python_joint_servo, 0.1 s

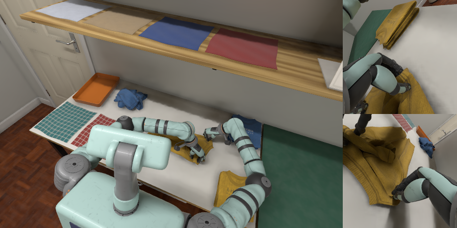R joints 76 50 -50 71 129 -85 -32, 618 -163 814, 0 1 -100, 9 100 1, 0, tips 9 34 104, 17 36 103, 3 44 104. L joints 89 21 -65 85 104 -73 4, 471 -133 815, 1 6 -100, 7 100 6, 20, tips 13 -21 105, 18 -54 105, 4 -54 105. Torso joints 141. Base. Camera -2 -145 1641, 64 22 -74, 38 -92 5
right.servo_j([1.325, 0.877, -0.866, 1.232, 2.248, -1.487, -0.566])
right.gripper.move(0.000)
right.move_thumb(0.009, 0.034, 0.104)
right.move_index(0.017, 0.036, 0.103)
right.move_middle(0.003, 0.044, 0.104)
left.servo_j([1.557, 0.374, -1.141, 1.487, 1.816, -1.278, 0.064])
left.gripper.move(0.020)
left.move_thumb(0.013, -0.021, 0.105)
left.move_index(0.018, -0.054, 0.105)
left.move_middle(0.004, -0.054, 0.105)
torso.move(0.141)
base.move(0.000, 0.000, 0.000)

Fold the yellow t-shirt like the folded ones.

right.servo_j([1.325, 0.875, -0.866, 1.228, 2.248, -1.488, -0.568])
right.move_thumb(0.019, 0.074, 0.079)
right.move_index(0.015, 0.016, 0.090)
right.move_middle(0.004, 0.031, 0.098)
left.servo_j([1.547, 0.383, -1.140, 1.494, 1.814, -1.274, 0.056])
left.gripper.move(0.001)
left.move_thumb(0.013, -0.026, 0.105)
left.move_index(0.018, -0.049, 0.105)
left.move_middle(0.004, -0.050, 0.105)
